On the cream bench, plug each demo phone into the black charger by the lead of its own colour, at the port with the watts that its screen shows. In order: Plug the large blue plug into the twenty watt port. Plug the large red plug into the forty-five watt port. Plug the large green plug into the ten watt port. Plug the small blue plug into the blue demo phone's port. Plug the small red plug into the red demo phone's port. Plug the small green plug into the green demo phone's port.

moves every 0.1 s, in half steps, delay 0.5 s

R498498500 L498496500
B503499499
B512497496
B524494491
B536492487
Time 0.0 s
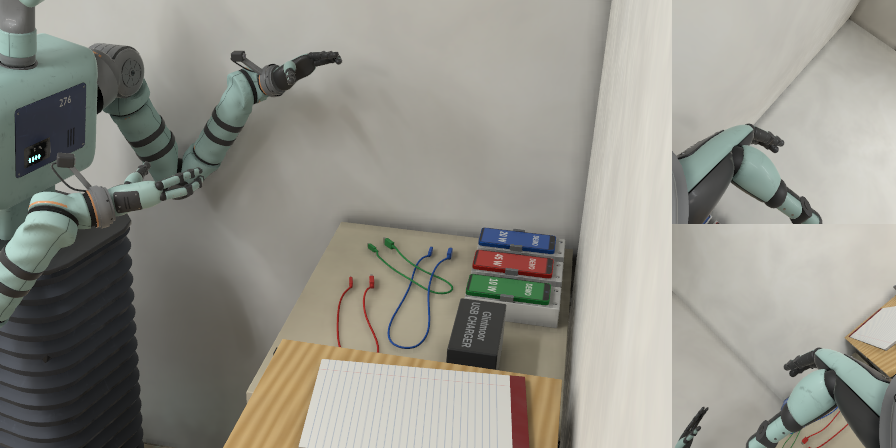C525 R440655627543490590590494456080t513490603i518589604m503590605e351717603 L493640721535483408416537461080t513510603i518411604m503411605e418717766

B545489484
B553487481
R499498496 B558486479
B561485477
B561484477
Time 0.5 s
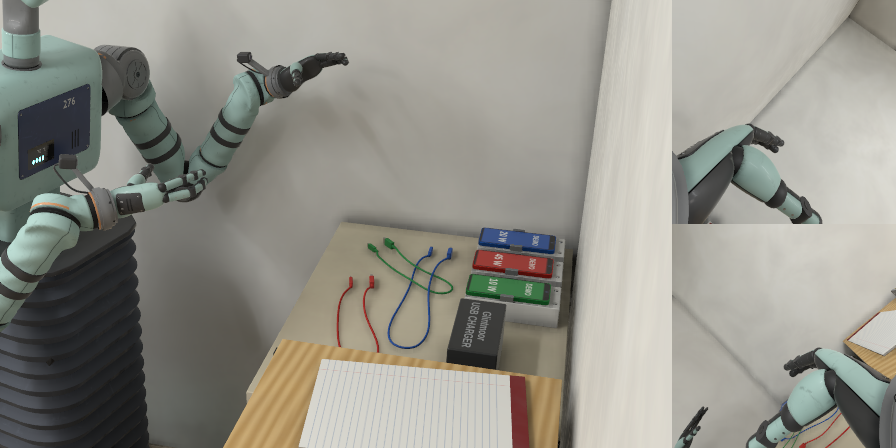C525 R445654619545490589589494454080t513490603i518589604m503590605e357717597 L500639712533482407415538463080t513510603i518411604m503411605e428717758

B558485479
B554487481
B547489483
B538491486
B527493490
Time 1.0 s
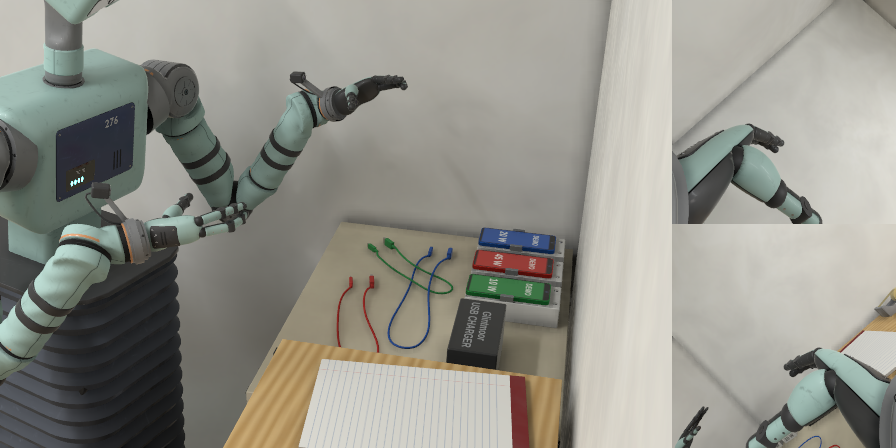C525 R464655589552490585585495447080t513490603i518589604m503590605e373717575 L527640677525483405412537470080t513510603i518411604m503411605e457717730

B515496494
hold
hold
hold
hold
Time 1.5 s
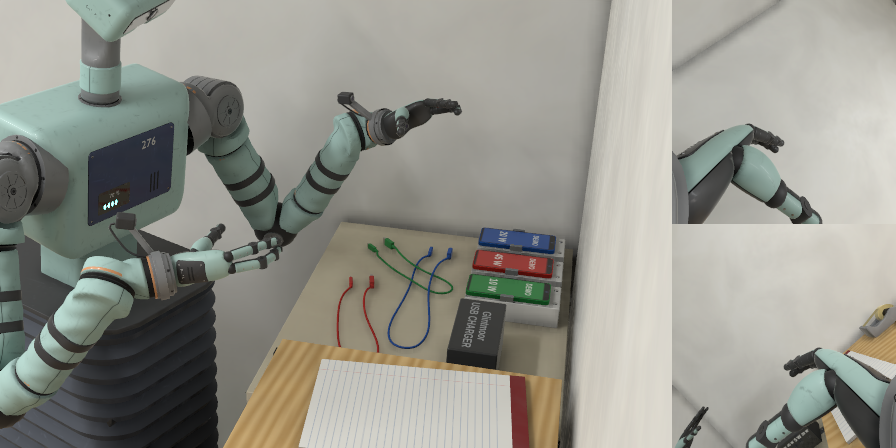C525 R476655567557489581581495442080t513490603i518589604m503590605e384717559 L544640651520483403411537475080t513510603i518411604m503411605e477717708

hold
hold
hold
L495496503
hold
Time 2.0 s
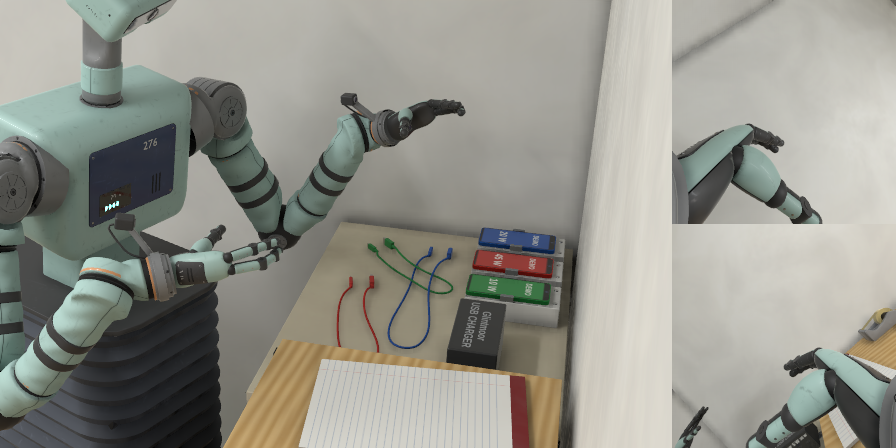C525 R476655567557490581581494442080t513490603i518589604m503590605e385717558 L544640650519482403411538475080t513510603i518411604m503411605e478717707

hold
hold
L503494497501498496500
L508488492504494489500e515494501
L515482484506490480500e523488503
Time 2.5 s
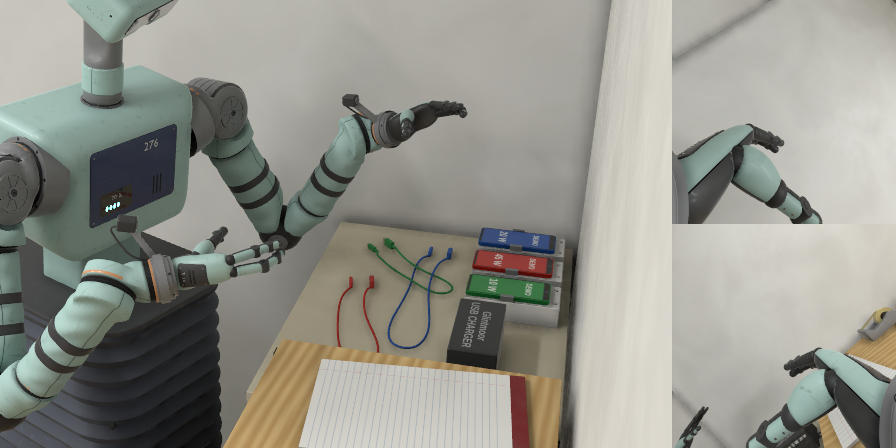C525 R476655566558490581581494442080t513490603i518589604m503590605e385717558 L544640650519483403411537475080t513510603i518411604m503411605e478717707

L521476475510486469500e531482503
L523470466514482460500e542476503
L523468456520478449500e548472504
L519466445523476438500e554464503
L508468435529474426500e559456506
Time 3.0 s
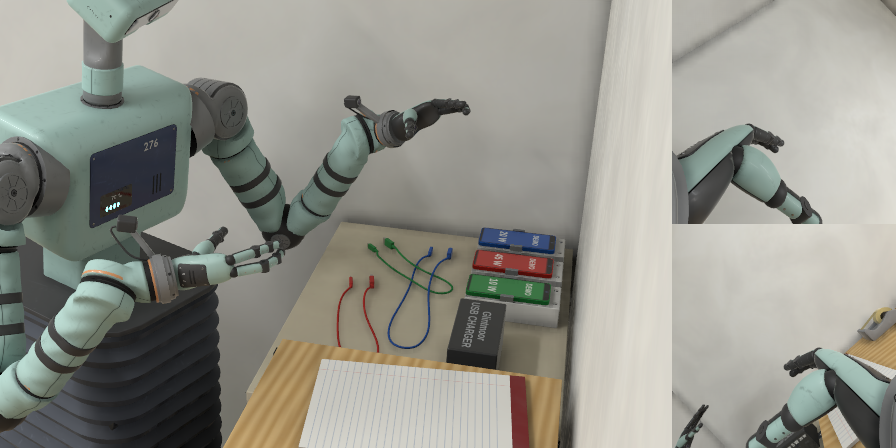C525 R476655566558490581581495442080t513490603i518589604m503590605e385717558 L547638648522484404415545473080t513510603i518411604m503411605e481716707

L498476425537474414500
L488490415542478403500
L476512409548482391500
L473546412557488383500e558422514
L477584423564498380500e554416515
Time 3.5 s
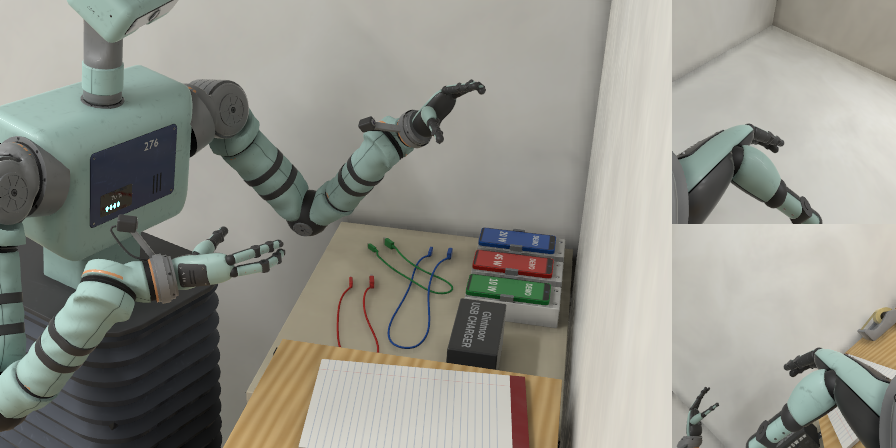C525 R476655566558490581581495442080t513490603i518589604m503590605e385717558 L554630634535488407458586473080t513510603i518411604m503410605e495707708

L491620449574508380500e551406518
L514650489584516386500e544400521
L541666540592522396500e534398523
L568666598600526413500e525400523
L579652649606528434500e517406521
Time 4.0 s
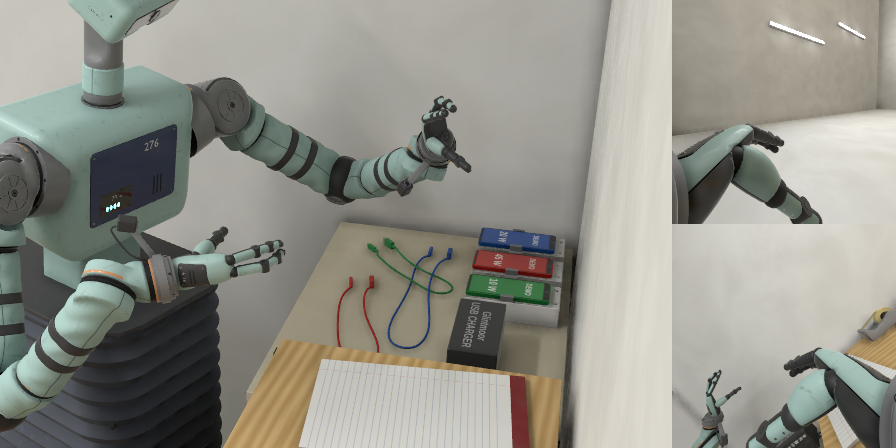C525 R476655566558490581581495442080t513490603i518589604m503590605e385717558 L549644609538496408566571525080t513510603i518411604m503410605e510688711

L561638677607532456500e513422512
L529624682606534479500e510440500
L509598684602530496500e509454494
L501562682594522508500e507464492
L497530673585512514500e506470490
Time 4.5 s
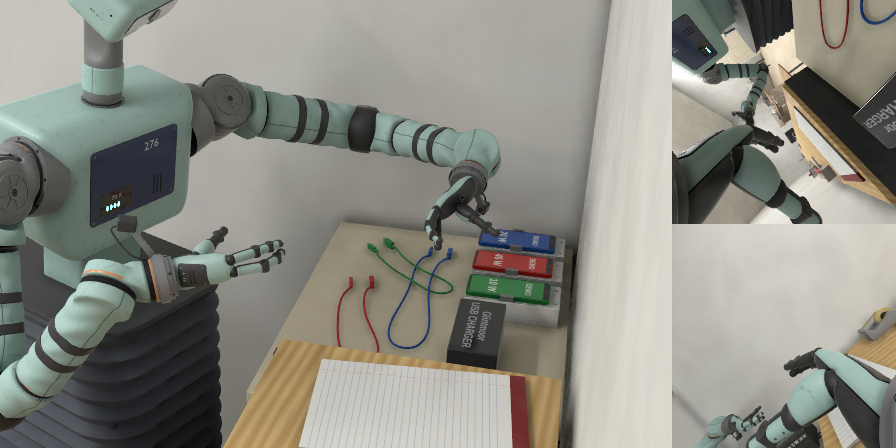C525 R476655566558490581581495442080t513490603i518589604m503590605e385717558 L562686628532543415594478525080t513510603i518411604m503410605e518663718

L495506655575504514500e506472490
L492490631563498515500e504476491
L488482605550494514500e501486496
L487478583539492510500
L490482559530492508500
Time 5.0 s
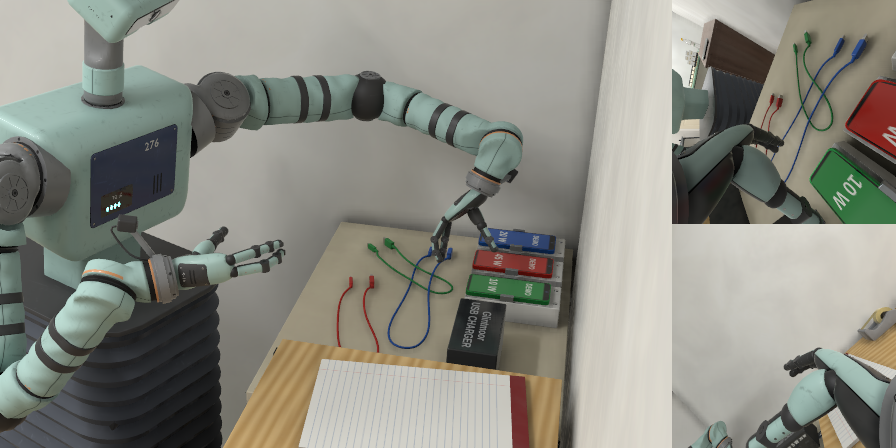C525 R476655566558490581581495442080t513490603i518589604m503590605e385717558 L566711680517595472594476477080t513510603i518411604m503410605e519651720

L491486535519494504500
L493492514511498502500
hold
hold
hold
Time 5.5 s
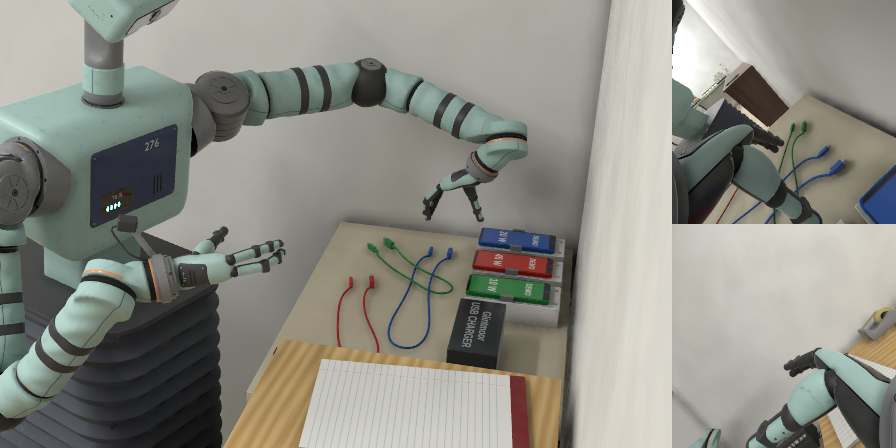C525 R476655566558490581581495442080t513490603i518589604m503590605e385717558 L563707710505599515597498477080t513510603i518411604m503410605e518645720

hold
L496496499
L496494499
L496494499
hold
hold
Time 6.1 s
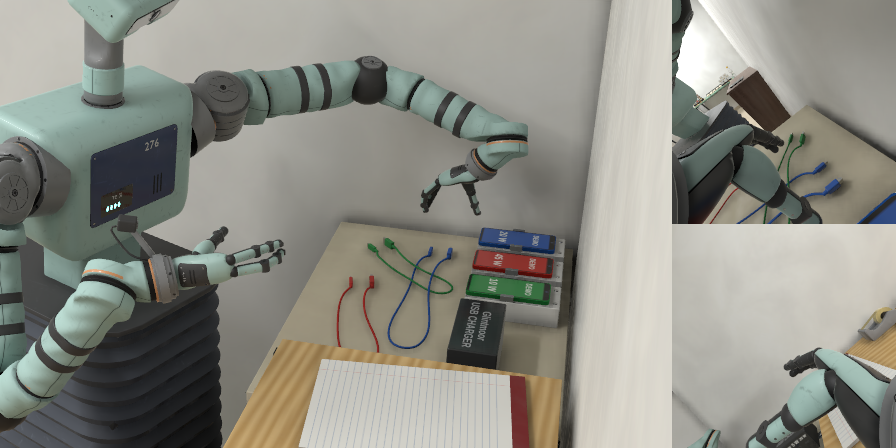C525 R476655566558490581581495442080t513490603i518589604m503590605e385717558 L563707712504598519597500477080t513510603i518411604m503410605e519644720

L496504501t500499500i500501500m500502500
L497514503t500493501i500507501m500507500
L497528505t500489501i500512501m500512500
L499538504t500485501i500514501m500512500
L499542504t500487500i500512500m500512500
L499540504t500488500i500511500m500512500
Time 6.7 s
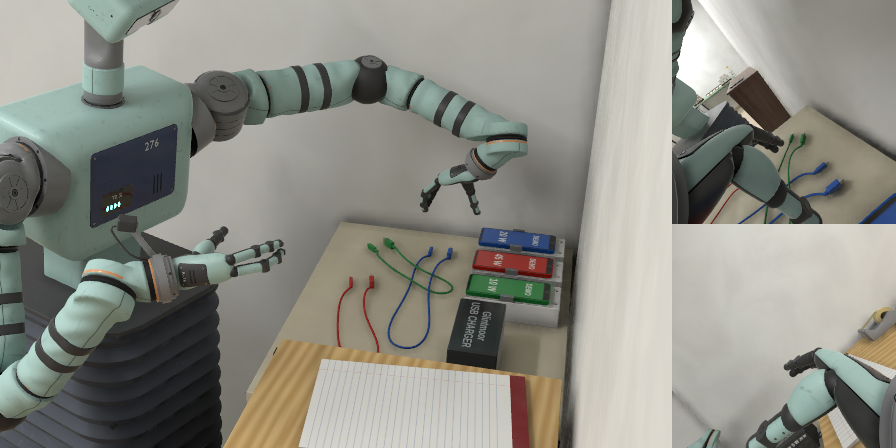C525 R476655566558490581581495442080t513490603i518589604m503590605e385717558 L562707712504598520597500478080t513510603i518411604m503411605e518645720

L497530503t500488500i500511500m500512500
L497518503t500488500i500512500m500512500
L497508503t500489500i500508500m500511500
Lt500493499i500506499m500503499
Lt500501500i500503500m500502500
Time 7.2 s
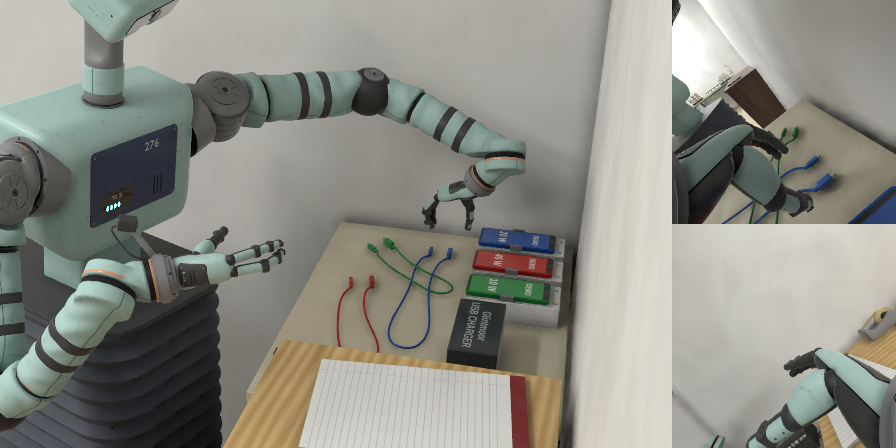C525 R476655566558490581581495442080t513490603i518589604m503590605e385717558 L563718713504598519597501478050t513492605i518430606m504429605e519651719

Lt500500499i500502500m500501500
Lt501487497i500509498m500506499
Lt500499500i500501500m500502500
Lt500495499i500504499m500502499
L498496498t499505502i500496501m500499501
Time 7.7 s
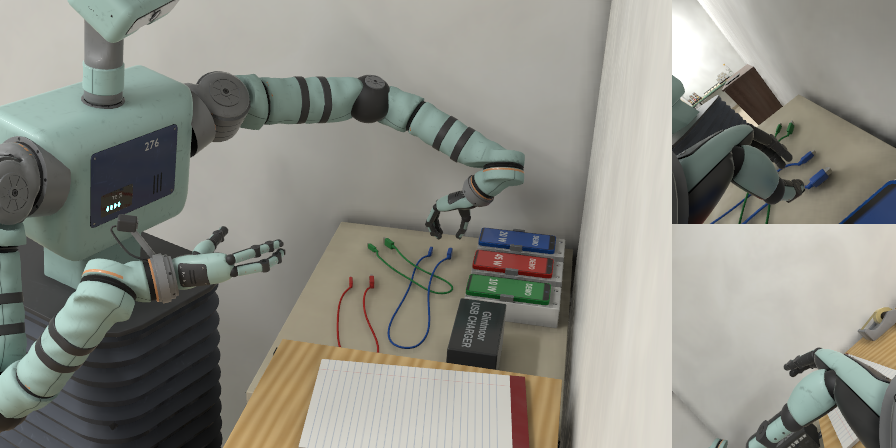C525 R476655566558490581581494442080t513490603i518589604m503590605e385717558 L562721714504598519597500477025t513479604i518443605m504441605e519653718

L498502500
L497512503t500503501
L497526507500498498500t500501500
L500538508
L500540508500498500500
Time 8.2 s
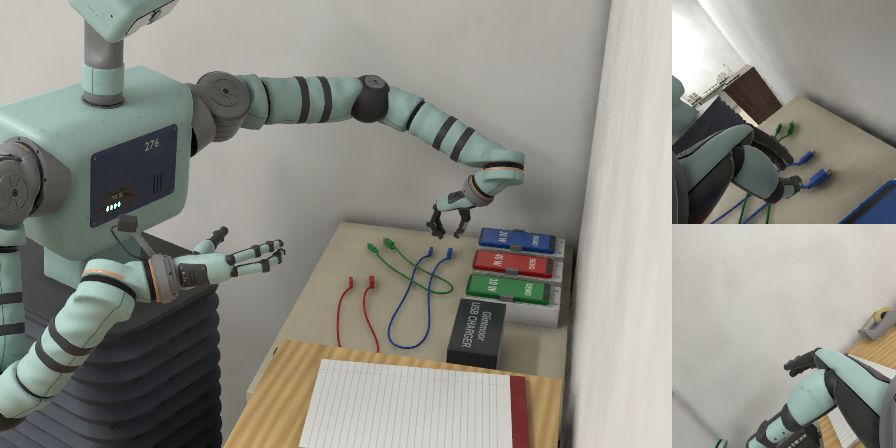C525 R476655566558490581581495442080t513490603i518589604m503590605e385717558 L563721713504598519597500477017t513475604i518447605m504444605e519653718

L500532508
L497522507
L497514503
L496506501
hold
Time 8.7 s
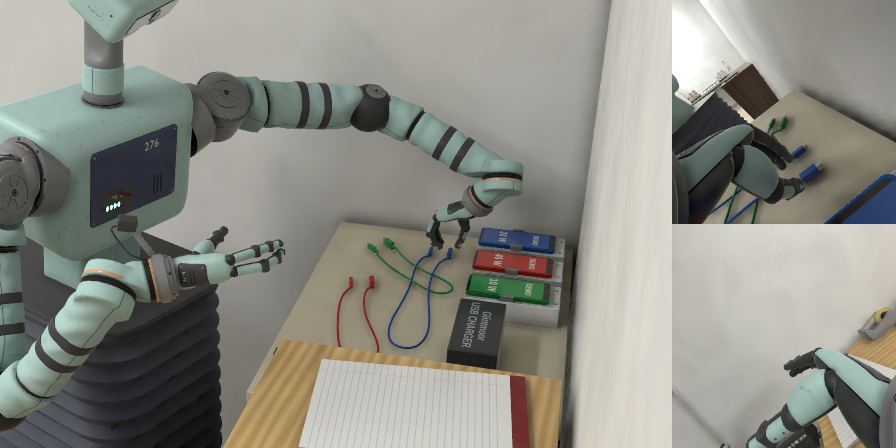C525 R476655566558490581581495442080t513490603i518589604m503590605e385717558 L563730715504598519598500479022t513478605i518444605m504443606e520659716

L498498500
hold
hold
Lt500495500i500505500m500505500
L498496498
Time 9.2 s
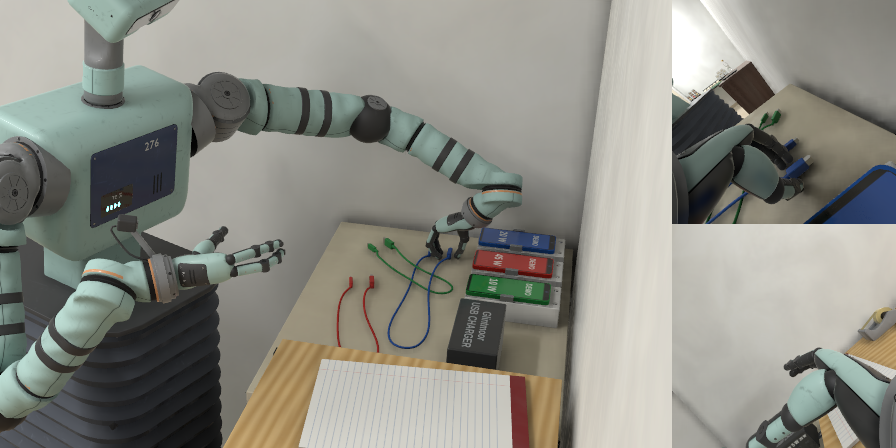C525 R476655566558490581581494442080t513490603i518589604m503590605e385717558 L563734716504598519598500479022t513478605i518444605m504444605e520662715

Lt500495500i500505500m500505500
Lt500495500i500506500m500505500
Lt500495500i500505500m500505500
Lt500495500i500506500m500505500
Lt500500499i500503500m500505500
Lt500498499i500503499m500501499
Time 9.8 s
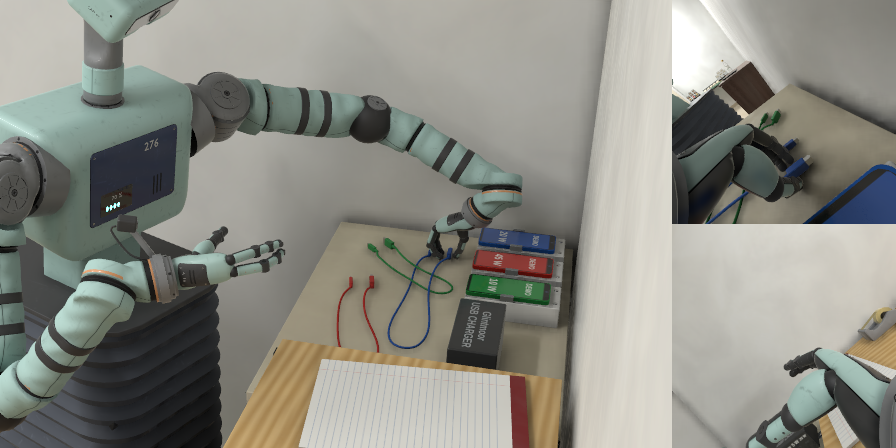C525 R476655566558490581581495442080t513490603i518589604m503590605e385717558 L563734716504598519598500479013t513474605i518448605m504448605e520662714

L498496500t501488496i499508497m500502498
Lt502479492i499512494m500504497
Lt503474489i499516493m500507497
Li499516492
hold
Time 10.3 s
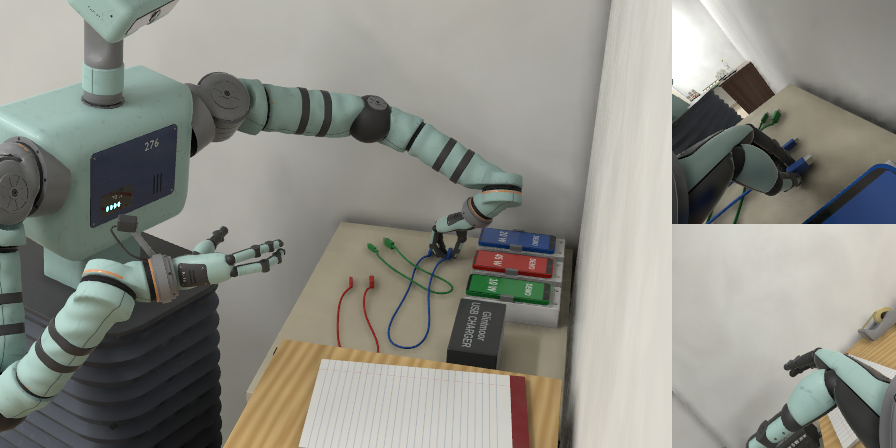C525 R476655566558490581581494442080t513490603i518589604m503590605e385717558 L563734716504598519598500479006t513472605i518453606m504454606e520662714

Lm501507496
Lm501508496
hold
hold
L496490499
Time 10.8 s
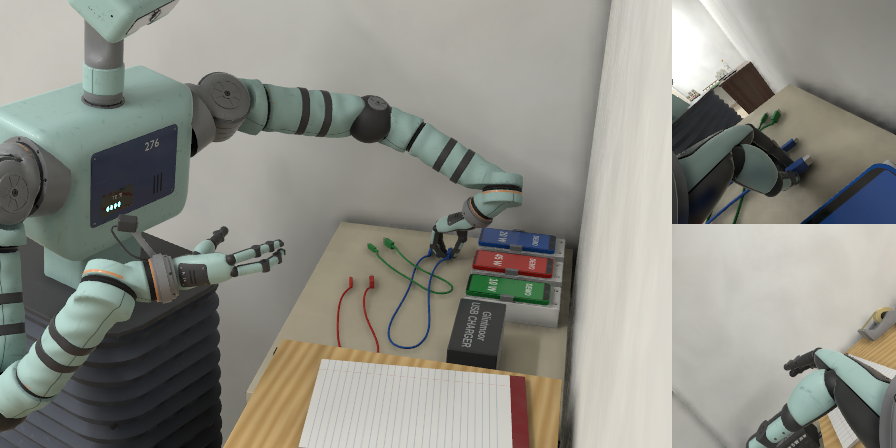C525 R476655566558490581581494442080t513490603i518589604m503590605e385717558 L563734716504598519598500479003t512469604i516453605m503454605e520662714

L496480501
L496470501495504497500
L494464501491506496500
L492460502486510493500
L492458500483514489500
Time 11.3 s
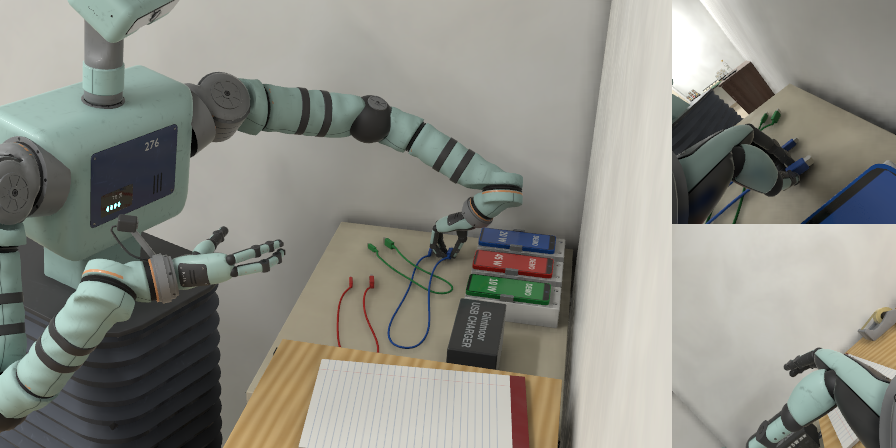C525 R476655566558490581581495442080t513490603i518589604m503590605e385717558 L563734716504598519598500479003t512469604i517454605m504454605e520661715

L488462490479516488500
L485470479475518487500
L482480463474520485500
L478488447474520485500
L478492437473520488500
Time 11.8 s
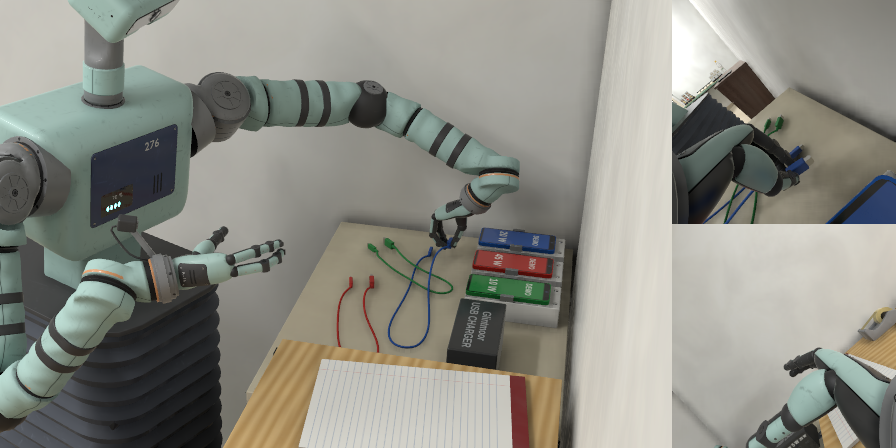C525 R476655566557490581581494442080t513490603i518589604m503590605e385717558 L563726716510599511596493473003t512469604i517454605m504454605e516653724

L477494433473520488500
L477496431474520485500
L477496431474520485500
L477496431472520486500
L477498431472520486500
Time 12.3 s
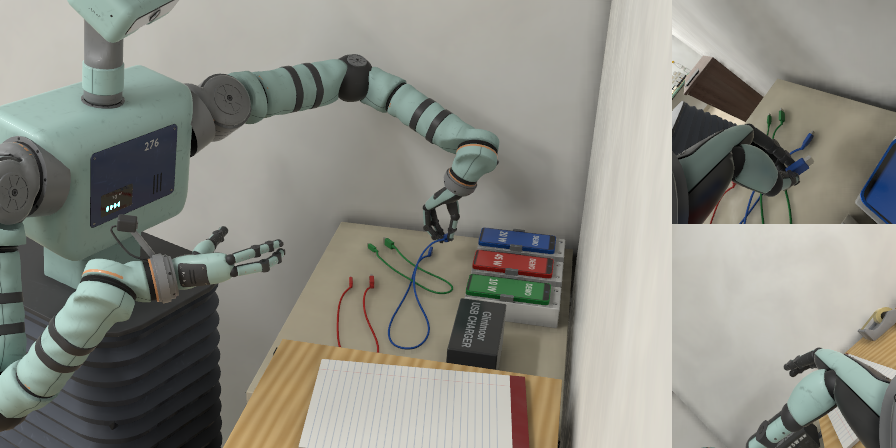C525 R476655566557490581581494442080t513490603i518589604m503590605e385717558 L559720704524596483586471458003t512469604i517454605m504454605e510646734

L477498431472520486500
L478498429472520486500
L478498429474520485500
L479500431475520487500
L479498431472520486500
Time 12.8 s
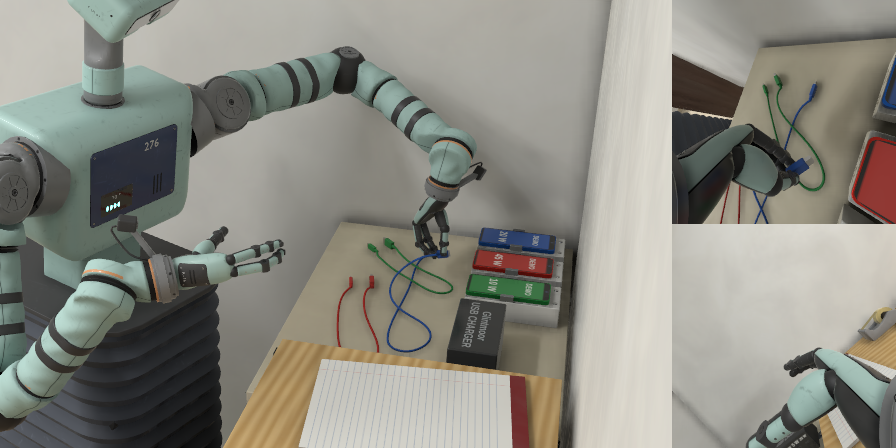C525 R476655566557490581581494442080t513490603i518589604m503590605e385717558 L554720686531586459573451453003t512469604i517454605m504454605e507645737

L479498431472520486500
L479498431474520485500
L478500429474520485500
L478500429474520485500
L481500430474520485500
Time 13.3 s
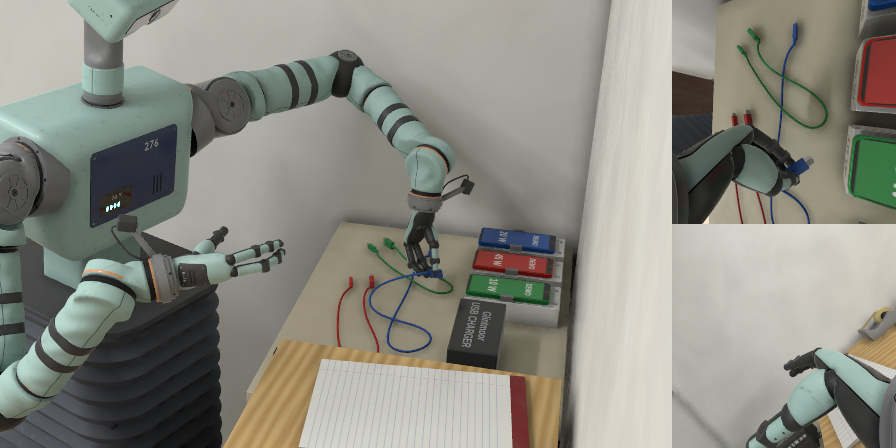C525 R476655566558490581581495442080t513490603i518589604m503590605e385717558 L549720664532566432554429456003t512469604i517454605m504454605e507649737

L481500430474520485500
L479500431474520483500
L478500429474520483500
L480500429474520485500
L480500429474522485500
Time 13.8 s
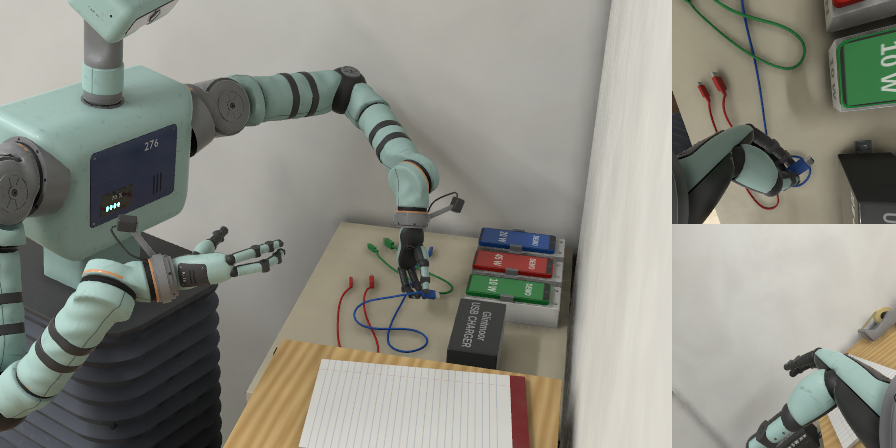C525 R476655566558490581581495442080t513490603i518589604m503590605e385717558 L544719646525546415537414464003t512469604i517454605m504454605e508658735

L483500430474520485500
L488504433477518487500
L493510440479516488500
L502518453484512491500
L513524466490508492500
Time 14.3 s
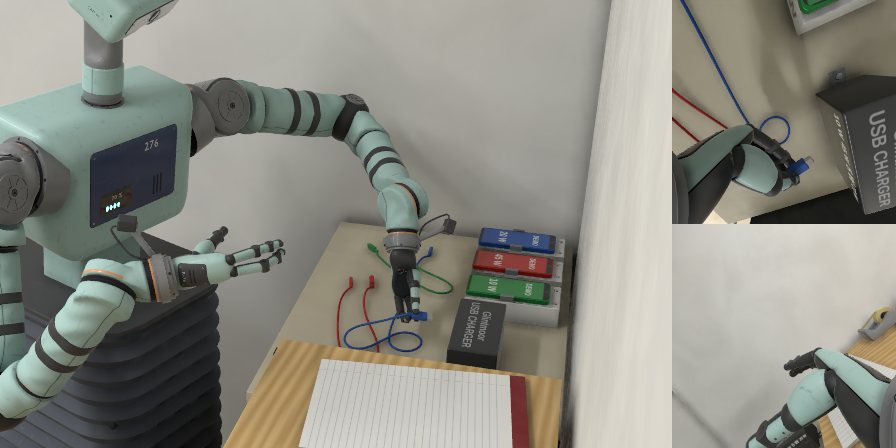C525 R476655566558490581581495442080t513490603i518589604m503590605e385717558 L539719626512521403518404481003t512469604i517454605m504454605e510671728

L520524479495504495500
L522520489
L517512494
L510504498
hold
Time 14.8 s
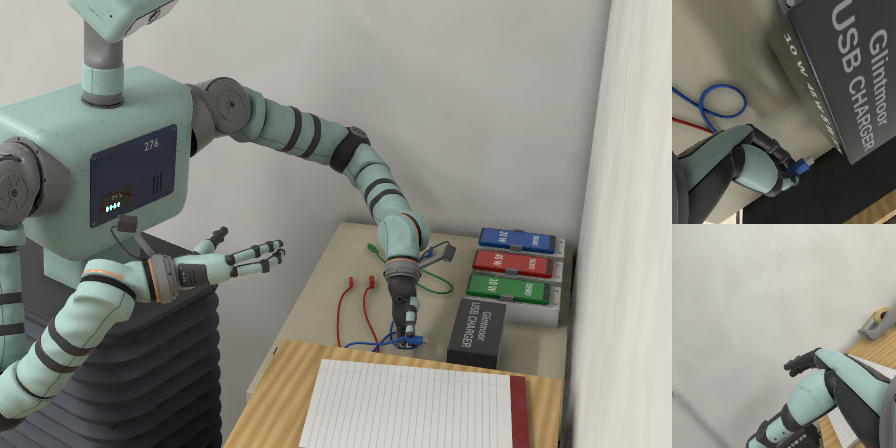C525 R476655566558490581581495442080t513490603i518589604m503590605e385717558 L538722610498502400506400498003t512469604i517454605m504454605e510683718

L500496500
hold
hold
hold
hold
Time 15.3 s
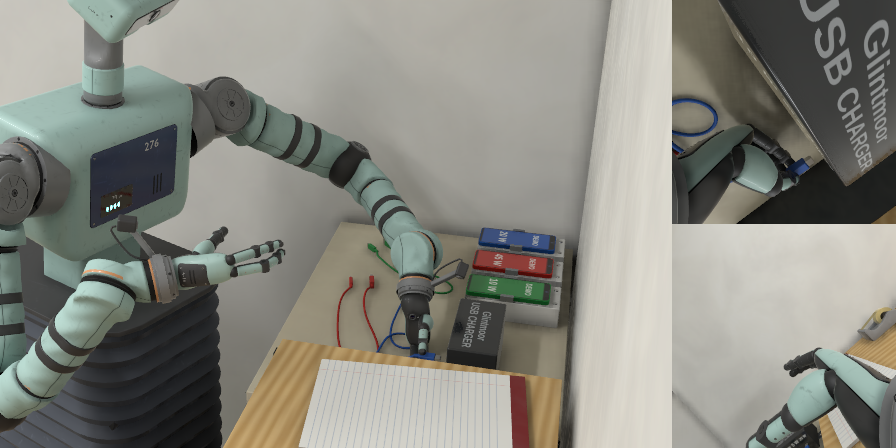C525 R476655566558490581581495442080t513490603i518589604m503590605e385717558 L542726607497501400505400499003t512469604i517454605m504454605e510686714

hold
L498496502
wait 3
L504500499504498501500
L510502498508498500500
L510502500
L506498499502500500500
L504496499
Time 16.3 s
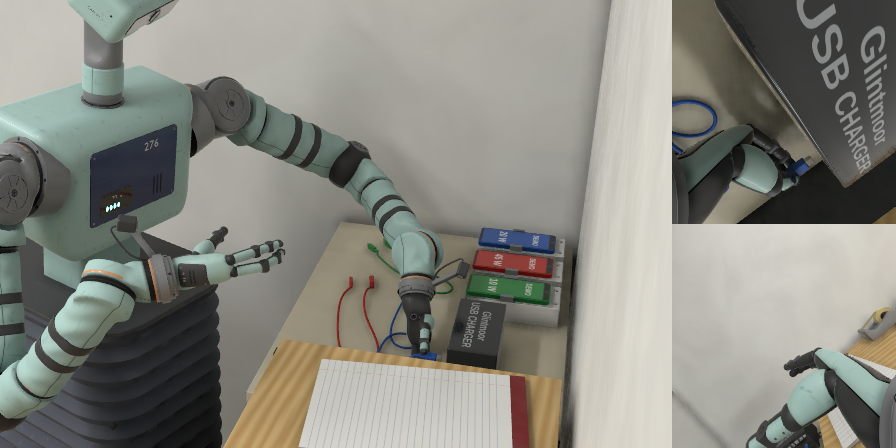C525 R476655566558490581581495442080t513490603i518589604m503590605e385717558 L543726607497501400505400499003t512469604i517454605m504454605e510686715

L502496500
L504494499
L506496499
L505496497
L505494497
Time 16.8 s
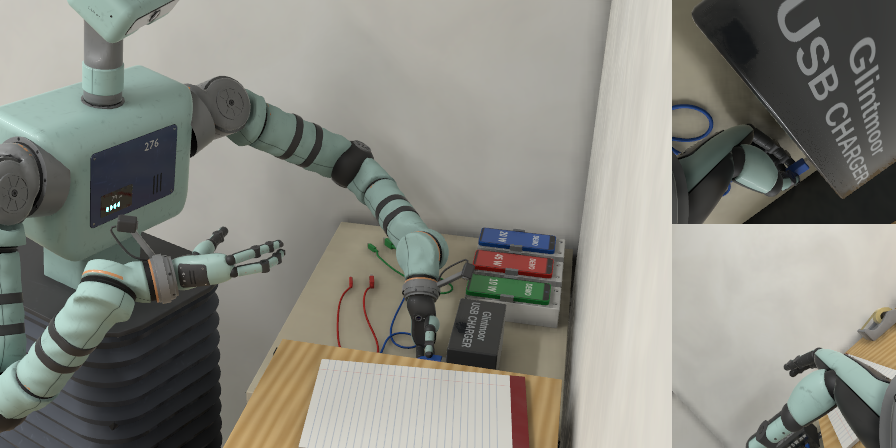C525 R476655566558490581581495442080t513490603i518589604m503590605e385717558 L545727607498505400505400495003t512469604i517454605m504454605e512685713

L508494498
L510494498
hold
hold
L508492498
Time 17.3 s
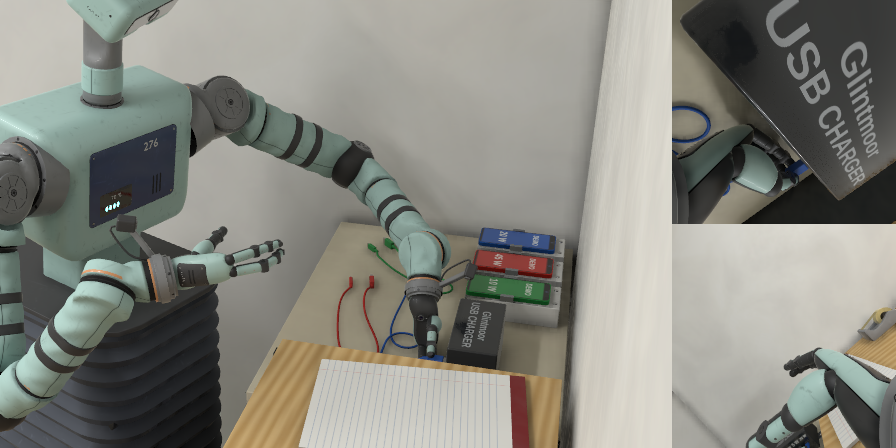C525 R476655566558490581581494442080t513490603i518589604m503590605e385717558 L546727607498505400505400495002t511469604i517454605m503454605e512685712

hold
L508496498
L508500498
L508498498
L508492498
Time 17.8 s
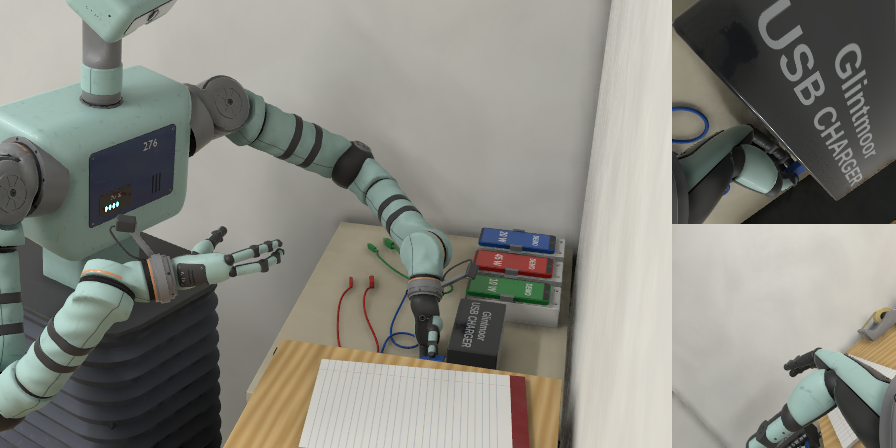C525 R476655566558489581581494442080t513490603i518589604m503590605e385717558 L546726607498505400505400495002t511469604i517454605m503454605e512684711

hold
hold
hold
Lt505475488i499518492
L509492496
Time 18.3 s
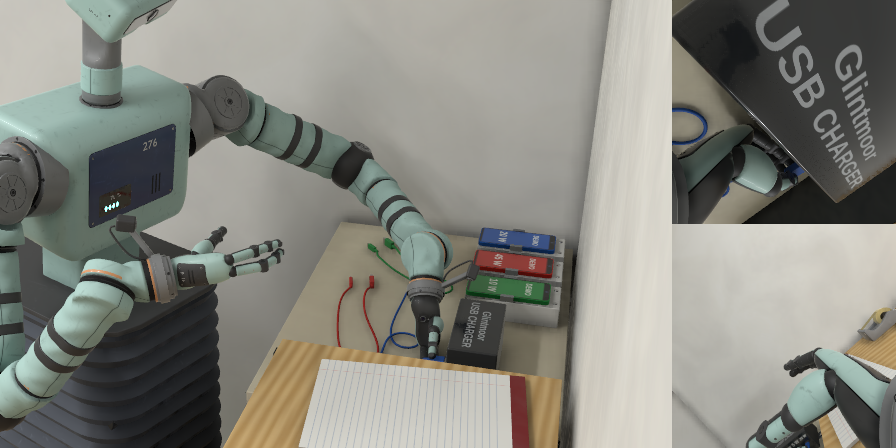C525 R476655566558489581581494442080t513490603i518589604m503590605e385717558 L547727607498505400505400495002t510468604i517454605m503453605e512685711

L511492495
L514492497i499519491m501510495
Lt505475488
hold
hold
hold
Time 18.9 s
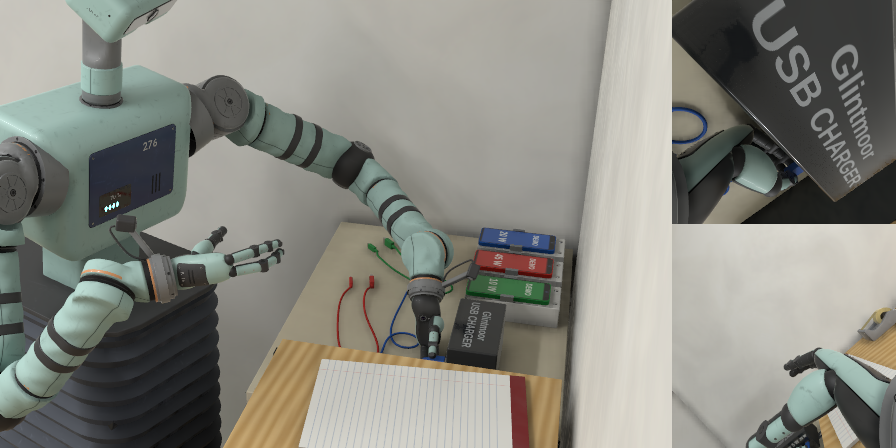C525 R476655566558489581581494442080t513490603i518589604m503590605e385717558 L548726606498505400505400495002t511468604i518453606m503452605e513684711

L504494499
L500496500
L500496500
hold
hold
L498494500
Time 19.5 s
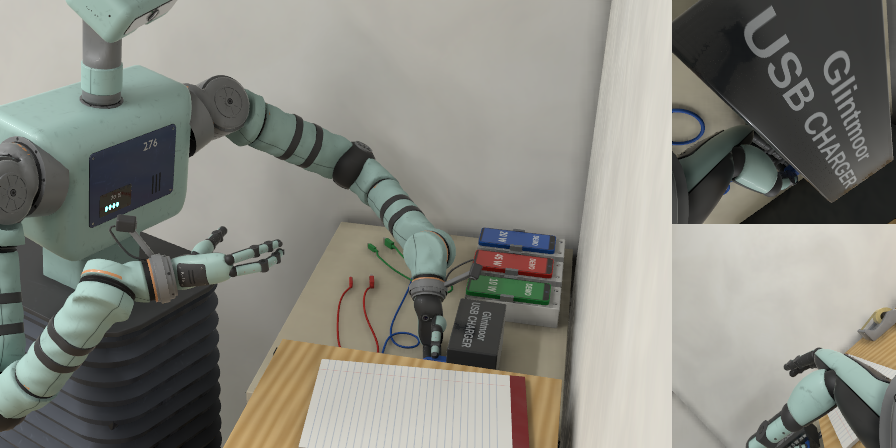C525 R476655566558489581581494442080t513490603i518589604m503590605e385717558 L548726606498505400505400495002t511468604i516453606m504453605e513684711

L494494501
hold
hold
hold
hold
L498496500t504475488i500519491m500509496
